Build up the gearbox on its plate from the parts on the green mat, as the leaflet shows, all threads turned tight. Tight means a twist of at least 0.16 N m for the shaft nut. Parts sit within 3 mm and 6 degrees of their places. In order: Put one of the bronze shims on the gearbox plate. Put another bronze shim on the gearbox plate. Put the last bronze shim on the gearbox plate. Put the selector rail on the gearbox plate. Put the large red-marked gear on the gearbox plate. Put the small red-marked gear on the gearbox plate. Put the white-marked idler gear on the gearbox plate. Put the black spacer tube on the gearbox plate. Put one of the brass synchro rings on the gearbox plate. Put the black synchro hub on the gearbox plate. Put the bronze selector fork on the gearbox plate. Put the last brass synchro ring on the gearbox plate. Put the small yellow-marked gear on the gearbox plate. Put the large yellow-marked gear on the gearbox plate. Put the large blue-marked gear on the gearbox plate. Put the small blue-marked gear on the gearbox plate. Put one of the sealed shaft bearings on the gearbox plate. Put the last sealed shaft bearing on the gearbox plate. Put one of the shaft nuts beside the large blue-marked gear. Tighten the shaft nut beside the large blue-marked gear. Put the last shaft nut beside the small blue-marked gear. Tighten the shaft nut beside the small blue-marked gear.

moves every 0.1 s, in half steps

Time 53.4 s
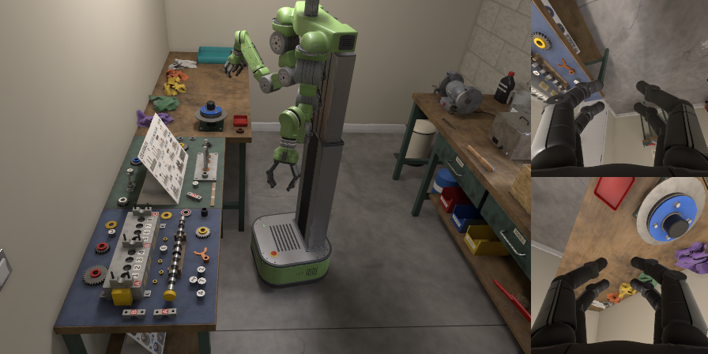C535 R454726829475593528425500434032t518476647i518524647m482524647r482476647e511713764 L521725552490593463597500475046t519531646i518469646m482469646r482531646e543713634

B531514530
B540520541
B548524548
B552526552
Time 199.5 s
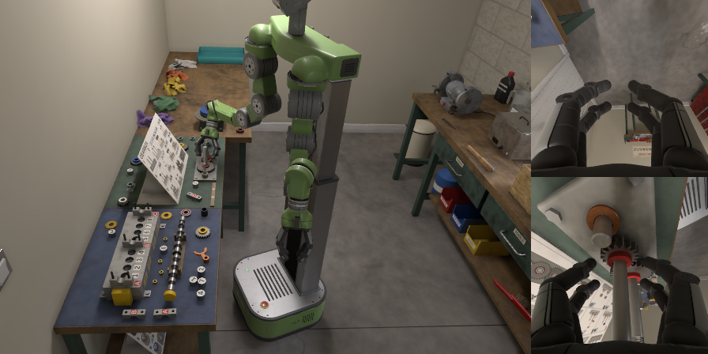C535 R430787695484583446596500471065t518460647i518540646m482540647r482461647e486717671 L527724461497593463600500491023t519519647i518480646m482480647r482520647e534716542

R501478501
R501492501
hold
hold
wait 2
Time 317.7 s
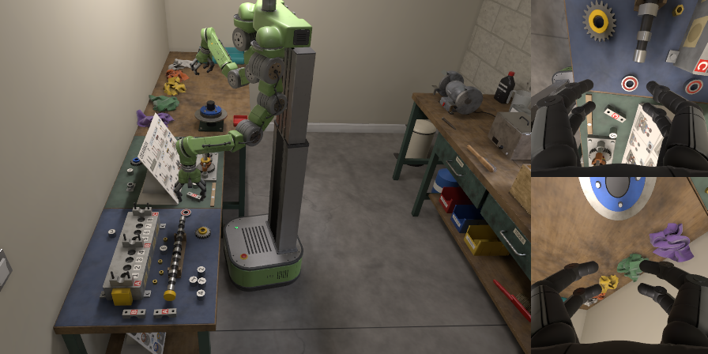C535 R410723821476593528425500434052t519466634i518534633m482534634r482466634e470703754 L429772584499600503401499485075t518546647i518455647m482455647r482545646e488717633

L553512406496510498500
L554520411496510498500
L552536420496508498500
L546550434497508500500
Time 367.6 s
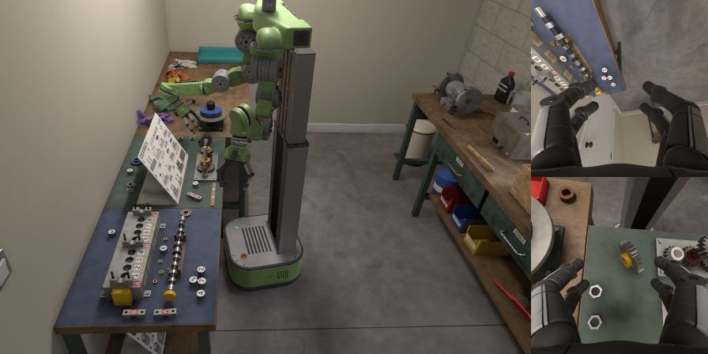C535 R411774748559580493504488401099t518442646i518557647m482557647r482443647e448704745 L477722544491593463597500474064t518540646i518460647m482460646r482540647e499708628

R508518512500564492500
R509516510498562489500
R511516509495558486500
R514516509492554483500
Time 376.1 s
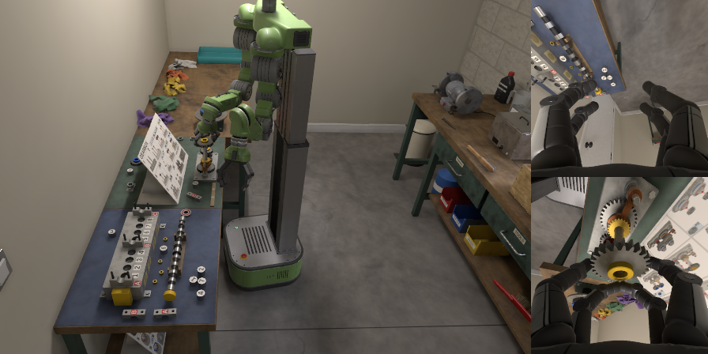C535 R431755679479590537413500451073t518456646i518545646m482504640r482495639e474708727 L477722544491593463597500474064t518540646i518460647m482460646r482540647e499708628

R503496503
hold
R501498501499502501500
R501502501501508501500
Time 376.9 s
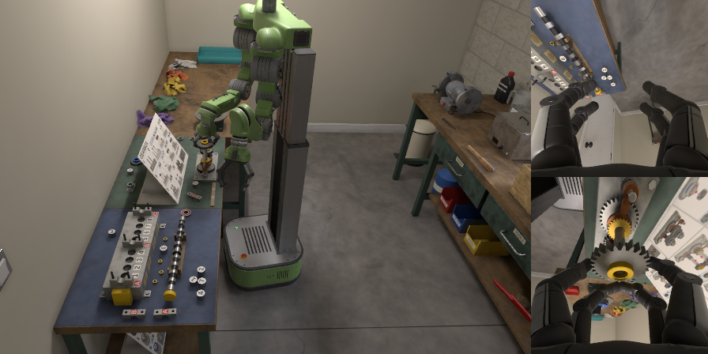C535 R432758680485589544406500467073t518456646i518545646m482504640r482495639e473706724 L477722544491593463597500474064t518540646i518460647m482460646r482540647e499708628

R501514501501514501500
R501516501
R503518503
R503528503
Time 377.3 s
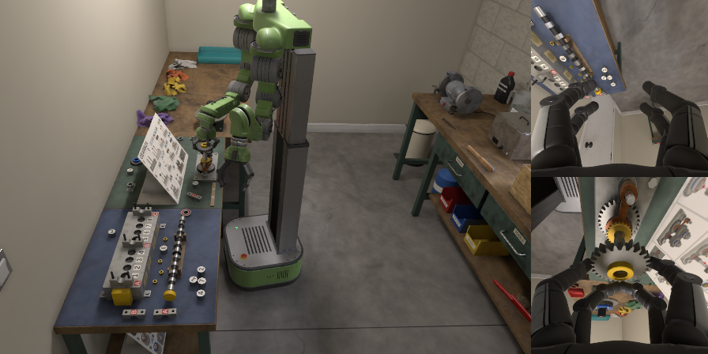C535 R432763680486588545404500471073t518456646i518545646m482504640r482495639e472708722 L477722544491593463597500474064t518540646i518460647m482460646r482540647e499708628

R503542503i499439474
R501550501i499439474
R501550501i499439474
R501540501i499439474
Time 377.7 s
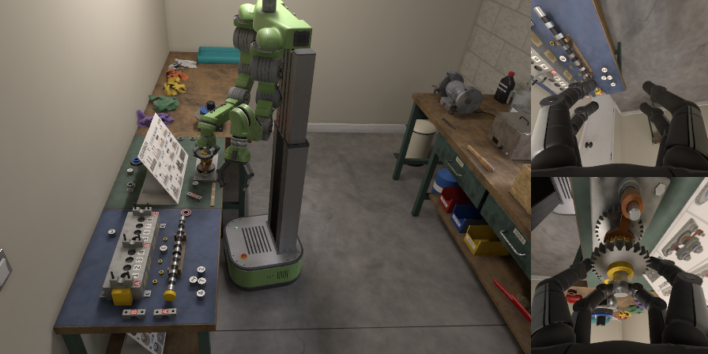C535 R432774680486588545404500471073t518456646i518545646m482504640r482495639e472716722 L477722544491593463597500474064t518540646i518460647m482460646r482540647e499708628

R503526500497500500500i499439474
R503518500i499439474
R503516503i499439474e500504500
R501510501i499439474e499500499
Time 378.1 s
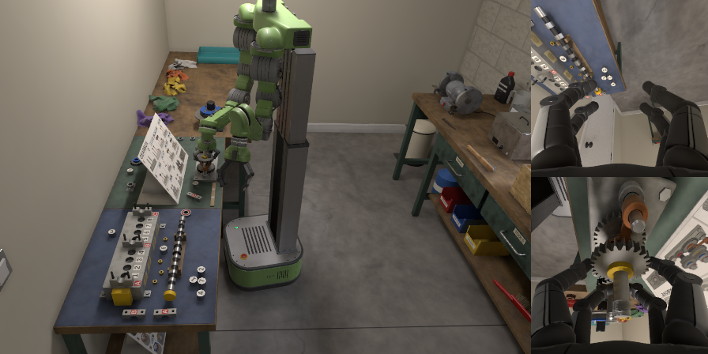C535 R432779680487589544404500471073t518456646i518545646m482504640r482495639e472719722 L477722544491593463597500474064t518540646i518460647m482460646r482540647e499708628

Ri499439474e499500499
Ri499439474
Ri499439474
R501502501t501534492i499451485m500476485r500524485
Rt500512499i500482499m500491496r500509496
Rt500499500i500500501m500500501r500500501
Ri500501500m500501500r500499500
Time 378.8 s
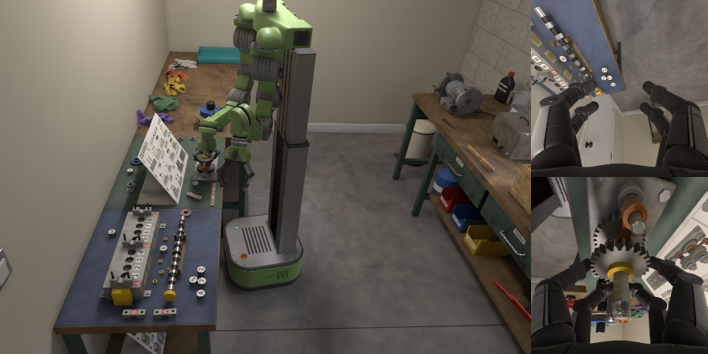C535 R432779680486589544404499471076t518455646i518547647m482506641r482494641e472719722 L477722544491592463597500474064t518540646i518460647m482460646r482540647e499708628

Rt500499500i500501500m500501499r500499499
Rt500499500i500501500m500502499r500499499
Rt500496500i500503500m500509501r500492501
Rt500489501i500510500m500528505r500477505
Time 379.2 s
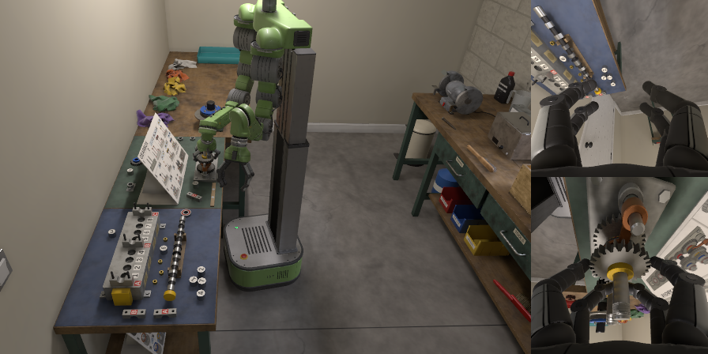C535 R432779680486589544404499471082t518452646i518550647m482508640r482491641e472719722 L477722544491593463597500474064t518540646i518460647m482460646r482540647e499708628

Rt501484501i500516500m500547505r500464506
Rt501490501i500511500r500464505
Rt501498500i500503500m500523501r500474502
Rt500504500i500497500r500483500
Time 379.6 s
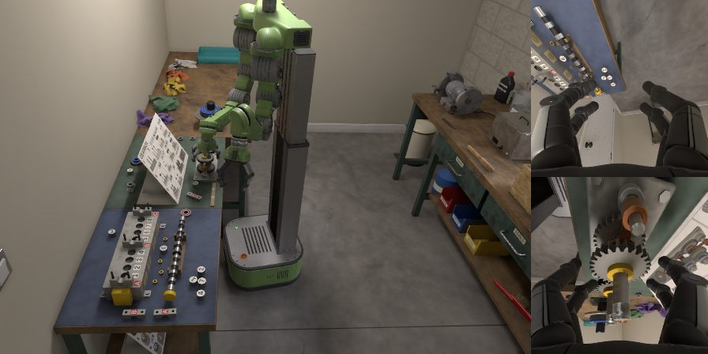C535 R432779680486589544404500471108t519439647i518563647m482552646r482453647e472719722 L477722544491593463597500474064t518540646i518460647m482460646r482540647e499708628

R503496503t500505500i500495500r500493499
R503486503t500505500i500495500
R500476503t500505500i500495500
R500468503i500496500
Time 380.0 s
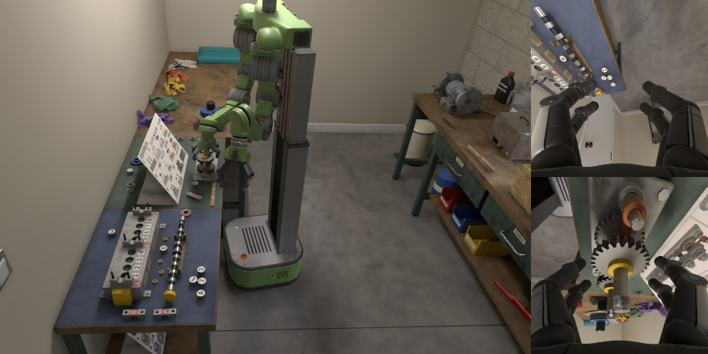C535 R432776680486589544404499471096t519445647i518557647m482553646r482447647e472718723 L477722544491593463597500474064t518540646i518460647m482460646r482540647e499708628

R503466503i500496500
R503478503
R501492501
hold
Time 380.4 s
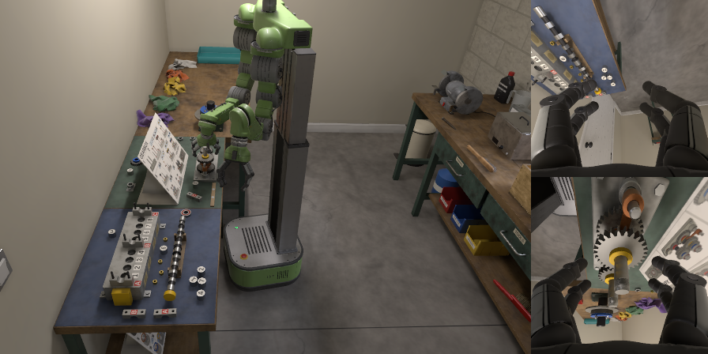C535 R432772680486589544404500471091t519447647i518554647m482553646r482446647e472716723 L477722544491593463597500474064t518540646i518460647m482460646r482540647e499708628

hold
R500476506500502500500t500496500i500503500m500504500r500497500
R497450511t500493500i500506500m500507500r500494500
R484432530497504500500
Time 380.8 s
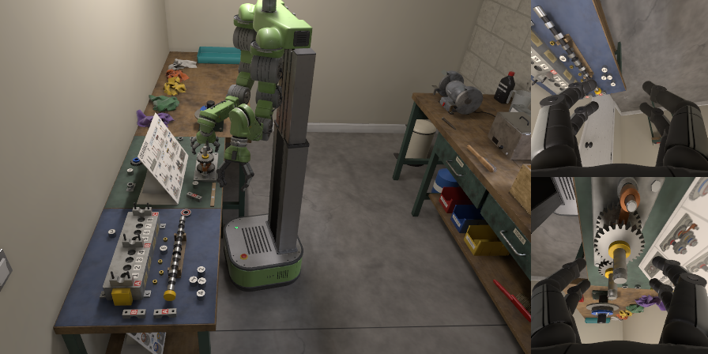C535 R431767680487589544404499472096t519444647i518556647m482556646r482444647e472712723 L477722544491593463597500474064t518540646i518460647m482460646r482540647e499708628

R470426554493508498500
R458436576489512497500
R448454588489514497500
R442470596489514497500
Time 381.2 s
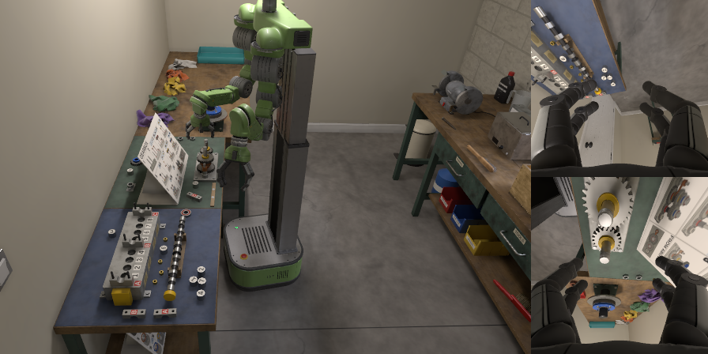C535 R423754695492592537402500480103t519440647i518559647m482560646r482441647e474706733 L477722544491593463597500474064t518540646i518460647m482460646r482540647e499708628

R440482598490514498500
R440490598490512498500
R439494599489510499500
R437498597490510501500
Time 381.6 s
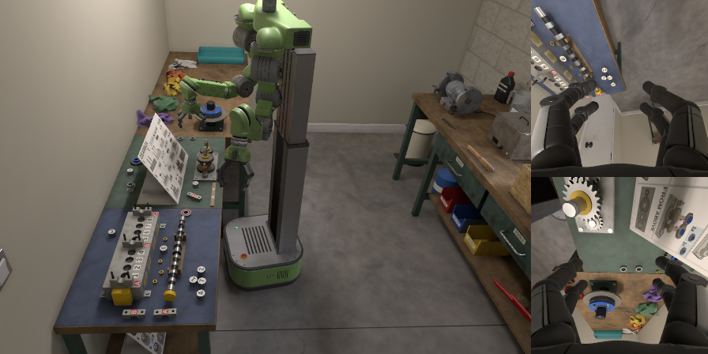C535 R410751715497596529401500489103t519440647i518559647m482560646r482441647e475708738 L477722544491593463597500474064t518540646i518460647m482460646r482540647e499708628

R436500599492508500500
R434500597492504500500
R433498596493502501500
R430496593496498501500
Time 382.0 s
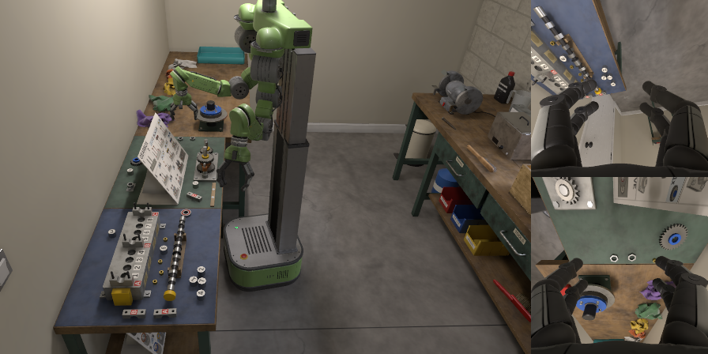C535 R396751735499598522400500493103t519440647i518559647m482560646r482441647e469710739 L477722544491593463597500474064t518540646i518460647m482460646r482540647e499708628

R428494590499490501500
R422490584503482503500
R418490577506472503500
R419494557513456505500
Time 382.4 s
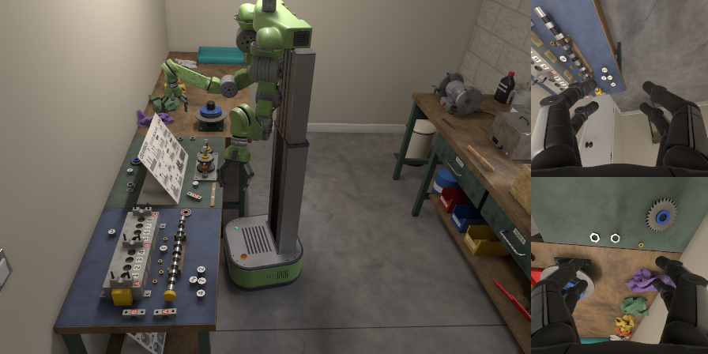C535 R380749753496597522402500480103t519440647i518559647m482560646r482441647e456709741 L477722544491593463597500474064t518540646i518460647m482460646r482540647e499708628

R422500536515444508500
R433514509517438509500
R445528490515436511500
R455546471511436512500
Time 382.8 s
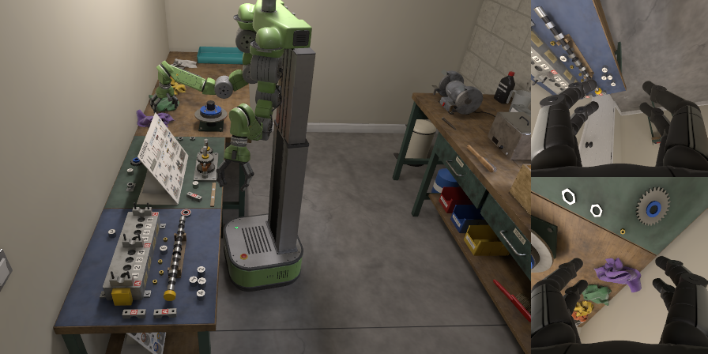C535 R365752756480594528419500441103t519440647i518559647m482560646r482441647e452712741 L476722544491592463597500474064t518540646i518460647m482460646r482540647e499708628

R461560460509434513500
R466574450508434512500
R469586445505434512500
R473592443502438511500
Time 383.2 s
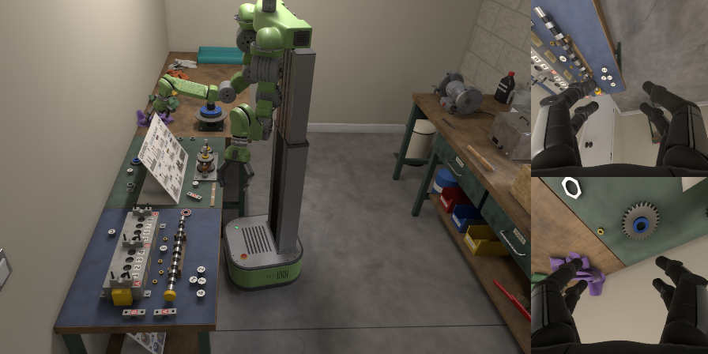C535 R356767747462591519456501410103t519440647i518559647m482560646r482441647e456718740 L477722544491592463597500475064t518540646i518460647m482460646r482540647e499708628

R479590447501444510500
R485576457500458508500
R492558470500472506500
R499534484
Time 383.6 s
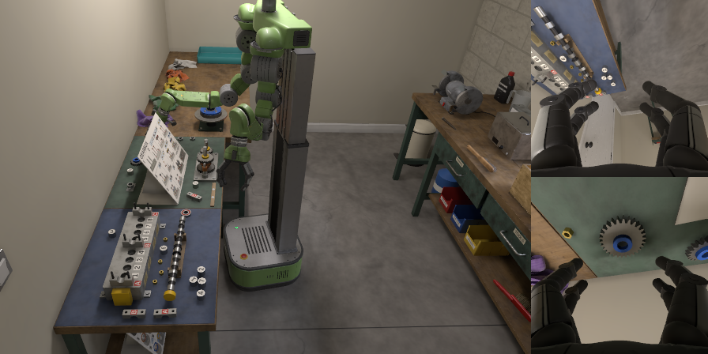C535 R352783737454589507486501401103t519440647i518559647m482560646r482441647e457722740 L477722544491593463597500474064t518540646i518460647m482460646r482540647e499708628

R500510494
R501502499499498501500
hold
hold
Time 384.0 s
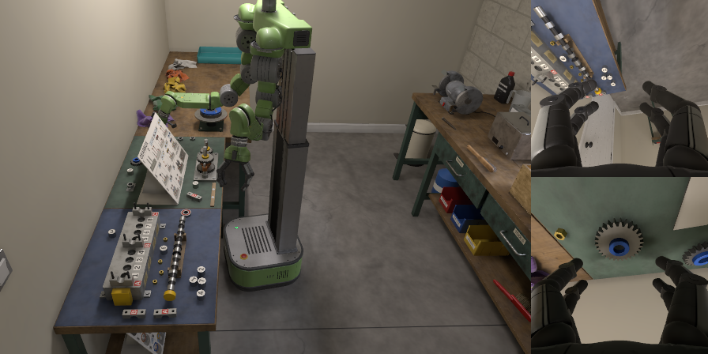C535 R352785736453588506488500401103t519440647i518559647m482560646r482441647e458722740 L477722544491592463597500474064t518540646i518460647m482460646r482540647e499708628

R501518501
R500538503499496499500
R499548501499494499500
R499548501499496501500
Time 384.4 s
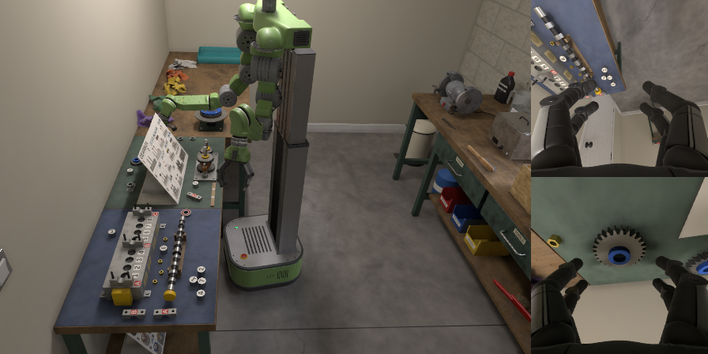C535 R351791736454589504490500400103t519440647i518559647m482560646r482441647e456723740 L477722544491593463597500474064t518540646i518460647m482460646r482540647e499708628

R501544501
R501530501500498500500
R503514500
hold
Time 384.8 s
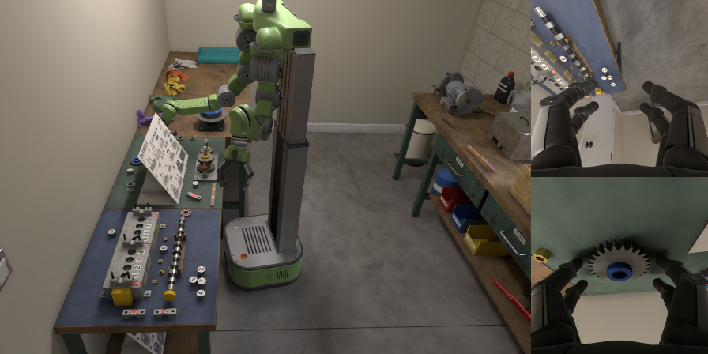C535 R351798736454589503492500400103t519440647i518559647m482560646r482441647e455723740 L477722544491592463597500474064t518540646i518460647m482460646r482540647e499708628

hold
hold
R501500501t500504500i500498500m500496500r500503500
Rt500509500i500492500m500491500r500509500
Rt500513500i500488500m500487500r500512500
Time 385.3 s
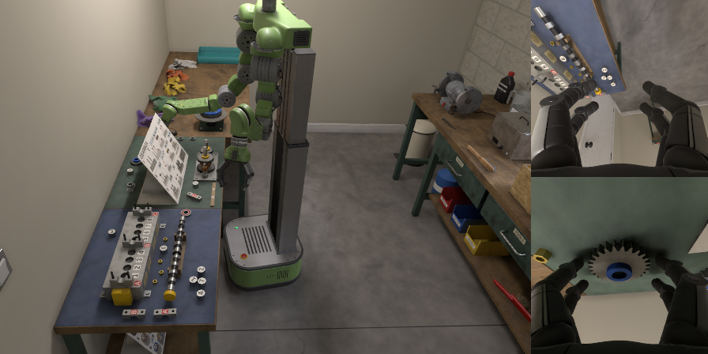C535 R351798736454589503492500400099t518443647i518558647m482556646r482444647e455723740 L477722544491593463597500474064t518540646i518460647m482460646r482540647e499708628

Ri500488500m500487500r500512500
Ri500488500m500487500r500512500
Rt500502500i500488500m500487500r500512500
Rt500492500i500500501m500487500r500512500
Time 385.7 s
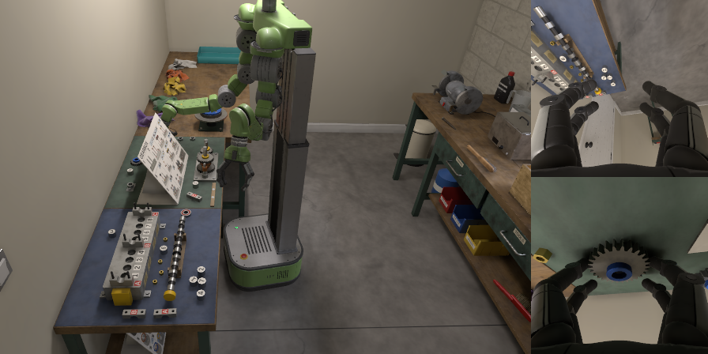C535 R351798736454589503492500400082t518451647i518548646m482541646r482458647e455723740 L477722544491593463597500474064t518540646i518460647m482460646r482540647e499708628

Ri500501500m500488500r500512500
Rm500488500r500512500
Rm500488500r500512500
Rm500488500r500512500
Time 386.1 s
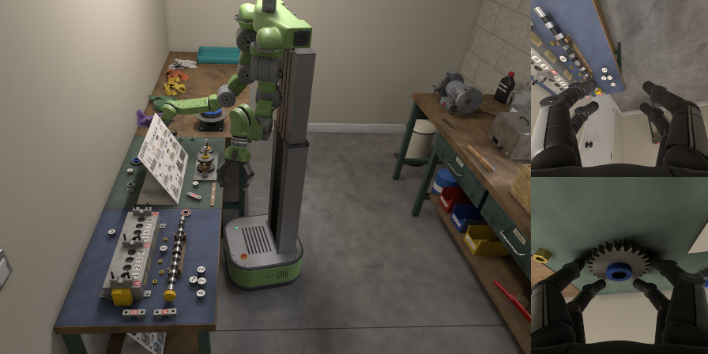C535 R351798736454589503492499400090t518443647i518549646m482526646r482472647e455723740 L477722544491593463597500474064t518540646i518460647m482460646r482540647e499708628

Rt500514500i500488500m500492498r500509498
Rt500532497i500464494m500474488r500527488
Rt500546490i500443482m500460474r500541474
Rt500545488i500440477m500461473r500539473
